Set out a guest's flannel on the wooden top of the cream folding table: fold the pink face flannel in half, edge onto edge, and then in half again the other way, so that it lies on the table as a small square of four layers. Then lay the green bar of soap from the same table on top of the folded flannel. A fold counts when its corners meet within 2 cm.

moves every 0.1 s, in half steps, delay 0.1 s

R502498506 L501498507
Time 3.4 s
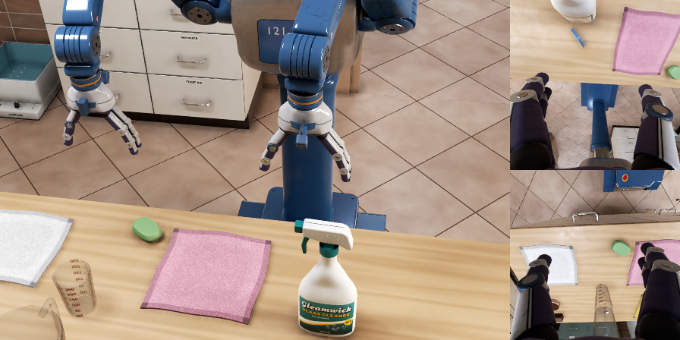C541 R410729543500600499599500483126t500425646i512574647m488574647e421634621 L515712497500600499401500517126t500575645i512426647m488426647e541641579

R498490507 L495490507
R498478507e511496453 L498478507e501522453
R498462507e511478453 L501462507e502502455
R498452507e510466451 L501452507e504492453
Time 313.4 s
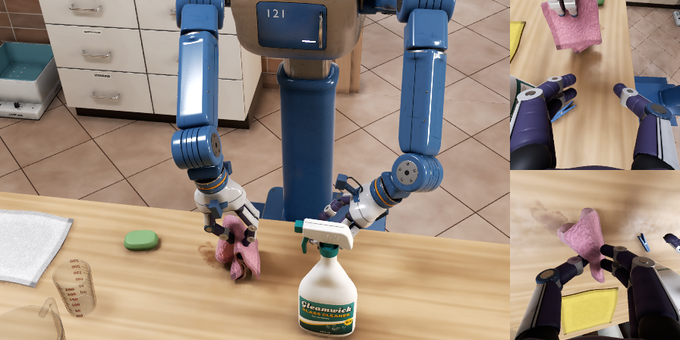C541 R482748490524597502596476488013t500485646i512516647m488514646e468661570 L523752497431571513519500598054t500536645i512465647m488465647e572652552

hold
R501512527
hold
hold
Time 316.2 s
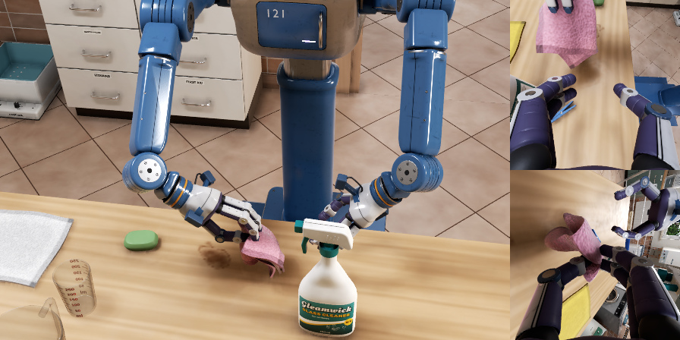C541 R487746489580559489558419489006t500490644i512514647m488512646e452666569 L523752497431571513519500598054t500536645i512465647m488465647e572652552

hold
hold
hold
hold
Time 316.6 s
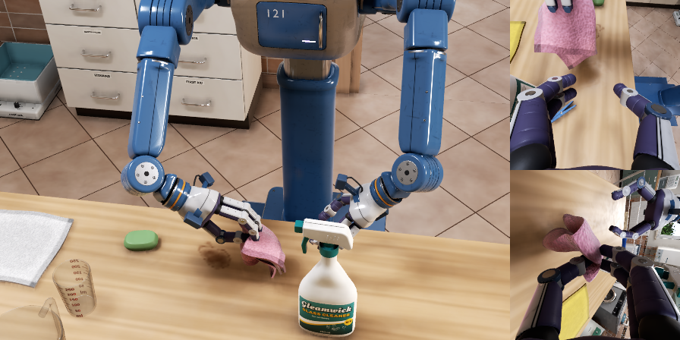C541 R487746489581557488556418490006t500490644i512514647m488512646e451667568 L523752497431571513519500598054t500536645i512465647m488465647e572652552

hold
hold
hold
hold
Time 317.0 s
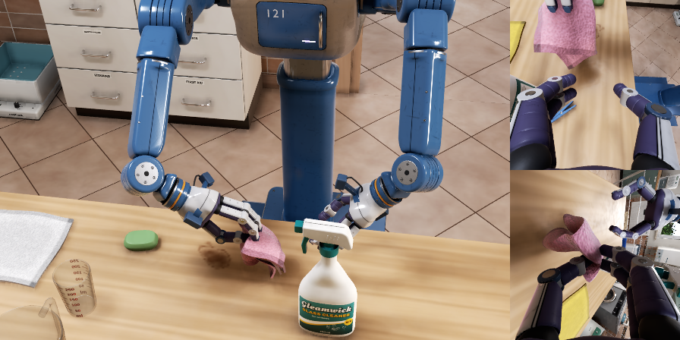C541 R487746489581557488556418490006t500490644i512514647m488512646e451667568 L523752497431571513519500598054t500536645i512465647m488465647e572652552

hold
hold
R495518522506496498500
R487532528510492497500
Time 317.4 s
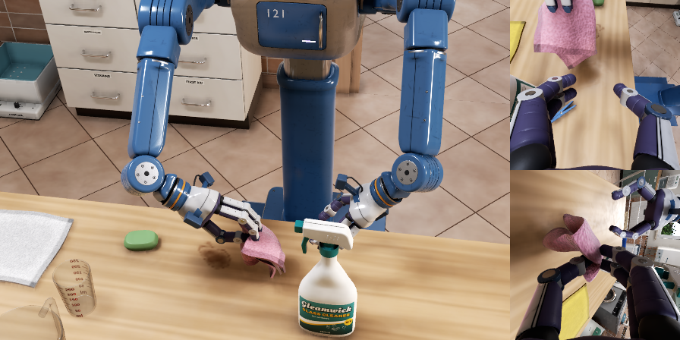C541 R487746489581557489556418490006t500490644i512514647m488512646e451667568 L523752497431571513519500598054t500536645i512465647m488465647e572652552

R479540532513490494500
R479542537515492493500
R481540543515494493500
R483536546512494493500
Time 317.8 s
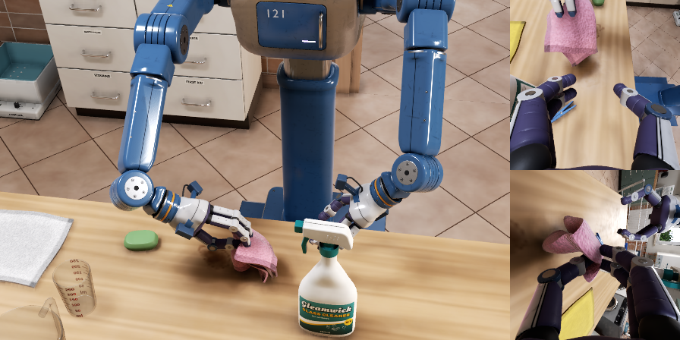C541 R482751490583555496555417489006t500490644i512514647m488512646e448677567 L523752497431571513519500598054t500536645i512465647m488465647e572652552

R486532547
R487534551511500494500
R489530550509500493500
R490528549
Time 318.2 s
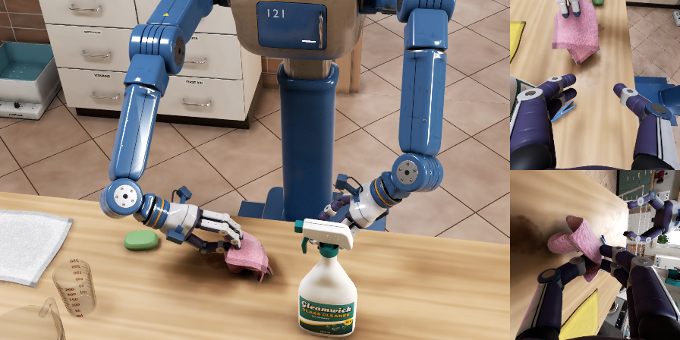C541 R477755492585553499553416490006t500490644i512514647m488512646e445683567 L523752497431571513519500598054t500536645i512465647m488465647e572652552

R498524545
hold
hold
hold
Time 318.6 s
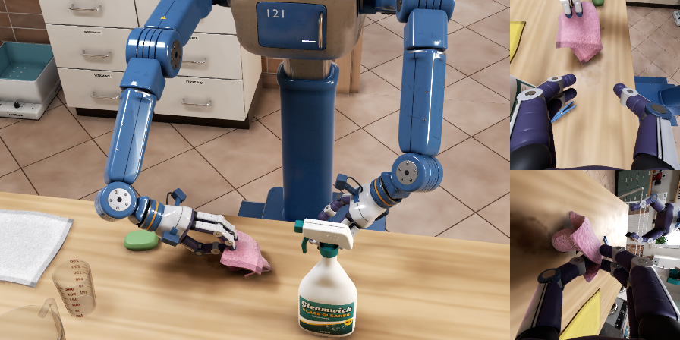C541 R475756493585552499552415490006t500490644i512514647m488512646e443686567 L523752497431571513519500598054t500536645i512465647m488465647e572652552

hold
hold
R510514541
hold
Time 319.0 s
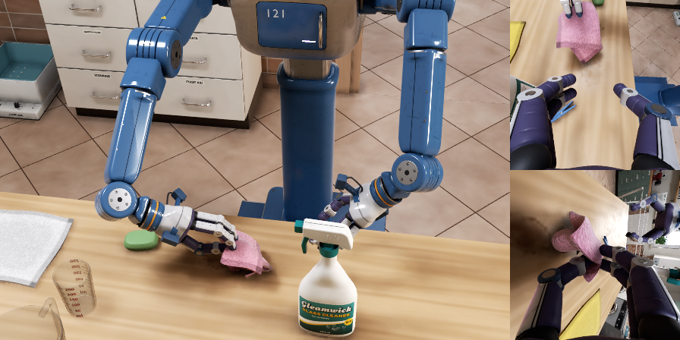C541 R475756493585552499552415490006t500490644i512514647m488512646e443686567 L523752497431571513519500598054t500536645i512465647m488465647e572652552

hold
hold
hold
R502522544
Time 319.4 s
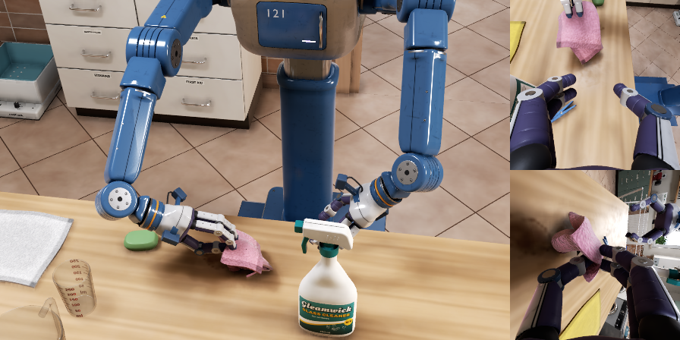C541 R475756493585552499552415490006t500490644i512514647m488512646e443685567 L523752497431571513519500598054t500536645i512465647m488465647e572652552

R494528551508502497500
R487530554
R485528552
R486526550
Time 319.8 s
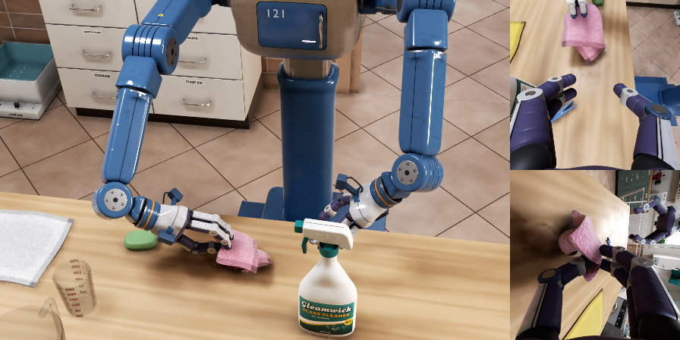C541 R472759496585552498551415491006t500490644i512514647m488512646e441684568 L523752497431571513519500598054t500536645i512465647m488465647e572652552

R487526548
R487524548507500499500
R486520550
R486516550504502499500
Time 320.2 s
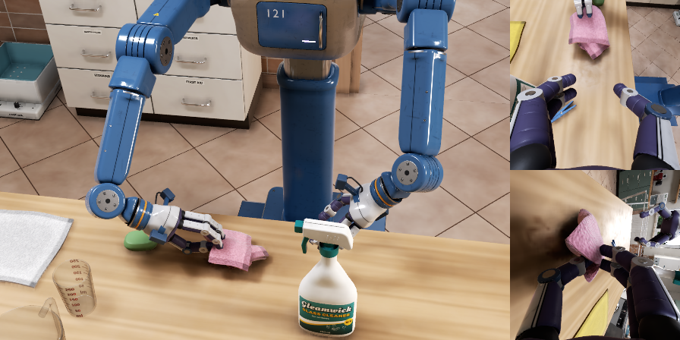C541 R468762500585552499552415491006t500490644i512514647m488512646e438684569 L523752497431571513519500598054t500536645i512465647m488465647e572653552

R487514548
R488512546504500499500
R487508541
R485506540502500499500
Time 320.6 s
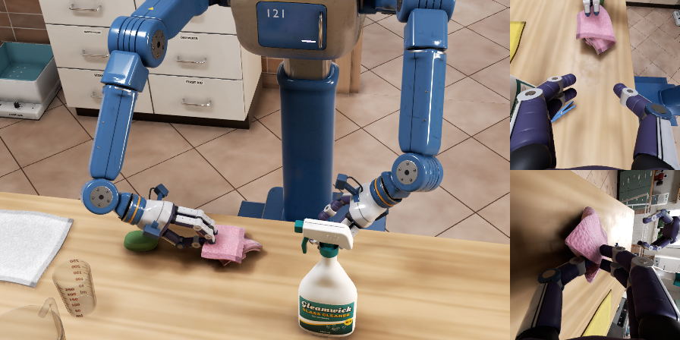C541 R464764505585552498552415491006t500490644i512514647m488512646e435681570 L523752497431571513519500598054t500536645i512465647m488465647e572653552

R484504538
R483502536500500500500
R485500532
R493498523
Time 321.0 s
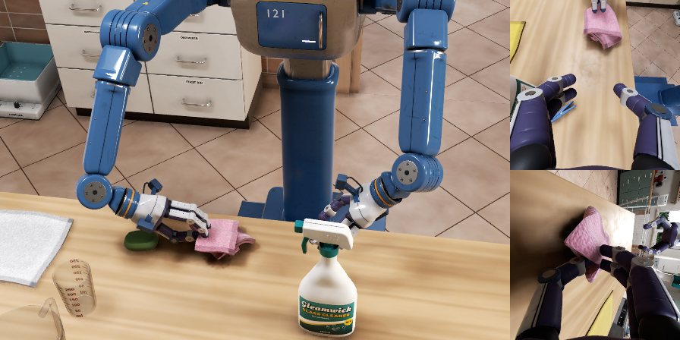C541 R460764510585552498552415491006t500490644i512514647m488512646e432678572 L523752497431571513519500598054t500536645i512465647m488465647e572653552

hold
hold
hold
hold
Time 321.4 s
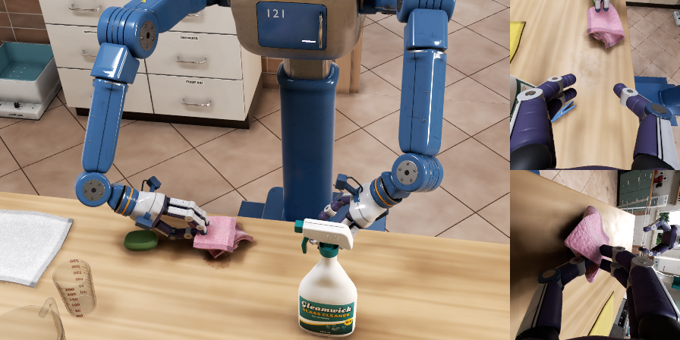C541 R459765512585552498552415490006t500490644i512514647m488512646e430676572 L523752497431571513519500598054t500536645i512465647m488465647e572653552

hold
R500498503
hold
hold
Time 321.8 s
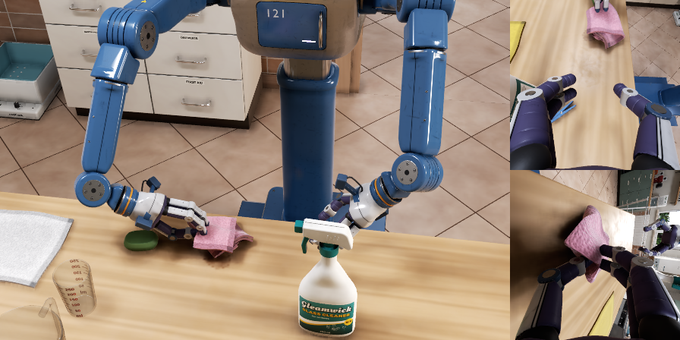C541 R459765512585552498552415491006t500490644i512514647m488512646e430677572 L523752497431571513519500598054t500536645i512465647m488465647e572652552

R499496506
hold
R501494507
R507480505499502498500
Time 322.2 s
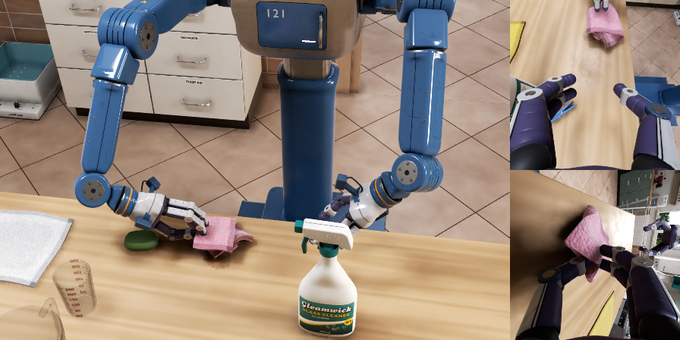C541 R459765512585552498552415491006t500490644i512514647m488512646e430677572 L523752497431571513519500598054t500536645i512465647m488465647e572652552

R511462501
R513450500
R516448500499500496500
R516450500499498493500
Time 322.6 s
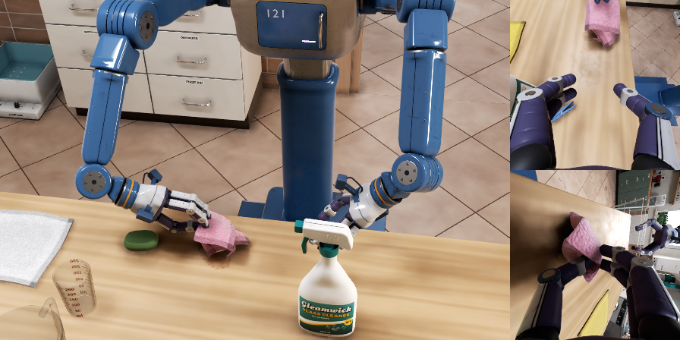C541 R461758511586552498551415491006t500490644i512514647m488512646e431672573 L523752497431571513519500598054t500536645i512465647m488465647e572653552

R514448499499498493500
R514446499498496488500
R519446498499494486500
R519448498499490483500
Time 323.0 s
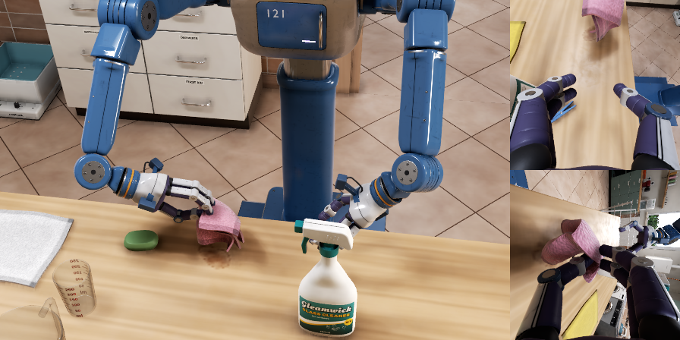C541 R465747510589545500545411492006t500490644i512514647m488512646e432667574 L523752497431571513519500598054t500536645i512465647m488465647e572653552

R519452498498490481500
R520456502498490481500
R521458504501492482500
R519464508502492483500
